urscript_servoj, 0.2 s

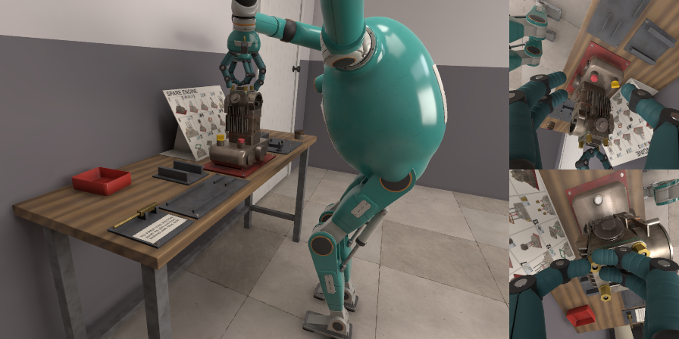R joints 123 29 -76 83 102 -91 -85, 465 74 976, 0 0 -100, -97 24 0, 4, tips 0 -12 129, 12 6 129, -12 12 131. L joints 94 125 -61 135 123 -72 -121, 327 326 1002, 11 -24 -97, 91 42 0, 63, tips 0 41 145, 12 -39 147, -12 -39 147. Torso joints 417. Base. Camera -89 1158 1063, 38 -86 -33, -91 -42 4
servoj([2.1409, 0.5015, -1.3260, 1.4514, 1.7803, -1.5955, -1.4774]) # right
rq_move(247) # right
set_thumb([0.000, -0.012, 0.129]) # right
set_index([0.012, 0.006, 0.129]) # right
set_middle([-0.012, 0.012, 0.131]) # right
servoj([1.6334, 2.1789, -1.0630, 2.3647, 2.1450, -1.2575, -2.1042]) # left
rq_move(128) # left
set_thumb([0.000, 0.041, 0.145]) # left
set_index([0.012, -0.039, 0.147]) # left
set_middle([-0.012, -0.039, 0.147]) # left
set_torso([0.417])
set_base([0.000, 0.000, 0.0000])

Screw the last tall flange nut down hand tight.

servoj([2.1620, 0.5053, -1.3588, 1.4584, 1.8046, -1.5700, -0.9484]) # right
rq_move(255) # right
set_thumb([0.000, -0.007, 0.127]) # right
set_index([0.012, 0.005, 0.129]) # right
set_middle([-0.012, 0.007, 0.129]) # right
servoj([1.6331, 2.1775, -1.0627, 2.3642, 2.1441, -1.2578, -2.1030]) # left
rq_move(127) # left
set_index([0.012, -0.040, 0.147]) # left
